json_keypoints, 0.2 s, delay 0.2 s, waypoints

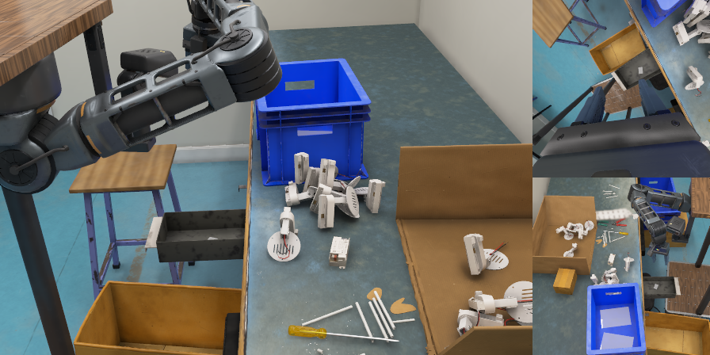R 508 446 424, -17 13 -98, 94 -26 -20, 60. Camera 867 -854 881, -15 87 -48, 99 14 -5
{"arm": {"points": [529.3, 430.5, 541.2, 470.7, 456.1, 432.0, 546.2, 434.9, 415.9]}}

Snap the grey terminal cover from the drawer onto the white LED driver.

{"arm": {"points": [535.8, 419.4, 423.3, 498.0, 459.7, 309.6, 548.4, 398.4, 299.2]}}
